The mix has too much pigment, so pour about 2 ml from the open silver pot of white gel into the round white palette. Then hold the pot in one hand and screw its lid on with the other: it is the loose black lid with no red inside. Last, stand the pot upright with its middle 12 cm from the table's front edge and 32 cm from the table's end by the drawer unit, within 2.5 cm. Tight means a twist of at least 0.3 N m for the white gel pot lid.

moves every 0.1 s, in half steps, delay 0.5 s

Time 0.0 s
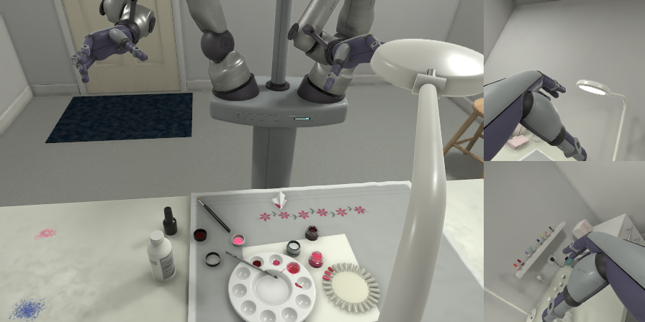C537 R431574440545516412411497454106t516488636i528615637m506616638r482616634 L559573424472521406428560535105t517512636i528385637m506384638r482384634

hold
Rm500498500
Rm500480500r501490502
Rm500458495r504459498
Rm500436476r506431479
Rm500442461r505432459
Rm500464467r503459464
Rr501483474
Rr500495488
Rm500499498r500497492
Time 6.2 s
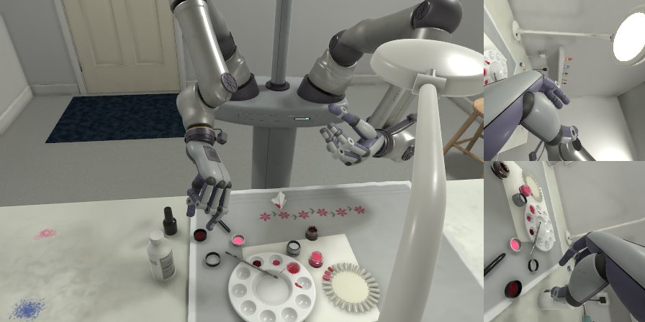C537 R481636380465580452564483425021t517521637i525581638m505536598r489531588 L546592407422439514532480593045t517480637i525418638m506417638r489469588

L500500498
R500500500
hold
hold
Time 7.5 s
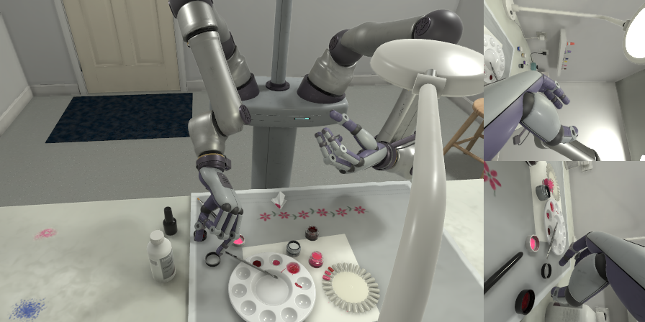C537 R485648375461574445571486431021t517521637i525581638m505536598r489531588 L545594405426438527547480586045t517480637i525418638m506417638r489469588

R500512500
R500506500
hold
hold
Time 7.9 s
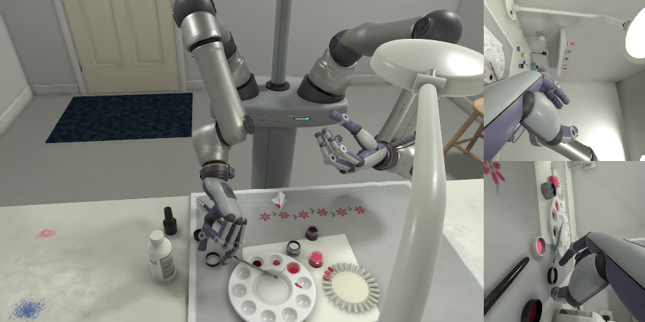C537 R487652373461574445571486431021t517521637i525581638m505536598r489531588 L545594405426438527547480586045t517480637i525418638m505417638r489469588

Rt500502500
Rt500506500i500495500
hold
Rt500505500i500495500
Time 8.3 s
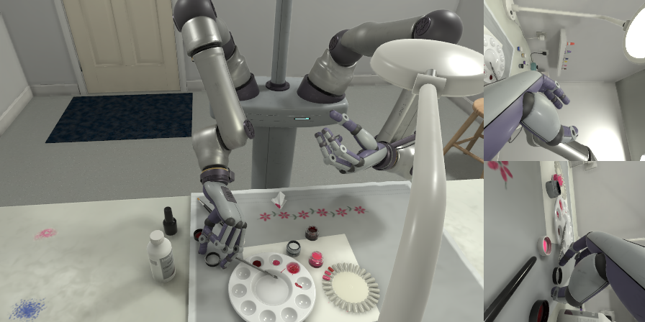C537 R487655373461574445571486431021t517521637i525581638m506536598r489531588 L545594405426438527547480586045t517480637i525418638m506417638r489469588

Rt500505500i500495500
Rt500504500i500495500
Rt500501500i500499500
Rt500503499i500496499m500500499r500499499
Rt500508498i499492498m500498496r500499496
Rt501511497i499489497m500498495r500498495
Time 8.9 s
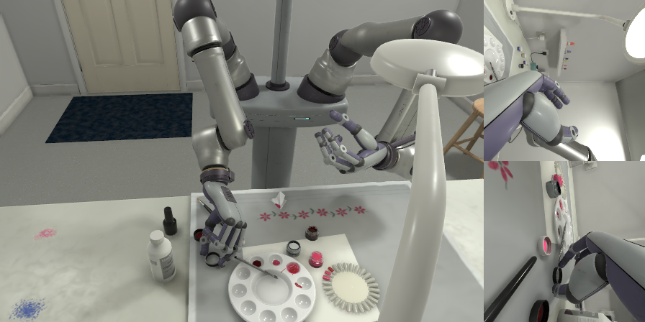C537 R487655373461574445571486431012t517527637i525575638m505536598r489531588 L545594405426438527547480586045t517480637i525418638m505417638r489469588

Rm500498495r500499495
Rt502511498i499489497m500498495r500499495
Rm500498495r500499495
Rm500498495r500499495
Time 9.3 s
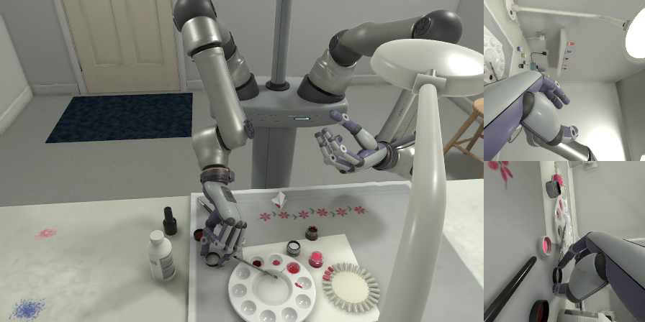C537 R487655373461574445571486431010t516529637i524574638m506536598r489531587 L545594405426438527547480586045t517480637i525418638m505417638r489469588

Rm500499495r500499495
R500498500m500499495r500499495
R500494500m500499495r500500495
R500482500m500499495r500500495
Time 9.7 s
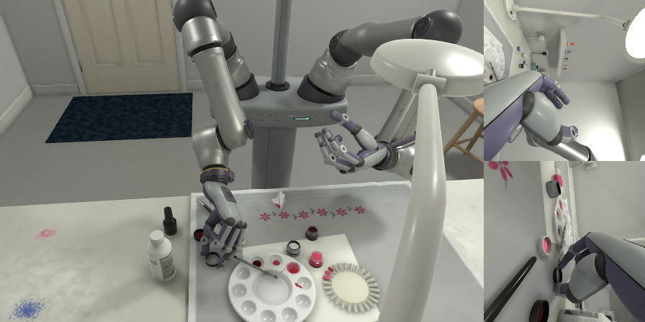C537 R487655373461574445571486431007t516530637i524573638m506533591r489529581 L545594405426438527547480586045t517480637i525418638m506417638r489469588

R500468500
R503452503m500500497
R510436506500502498500
R520426515496502493500m500501498
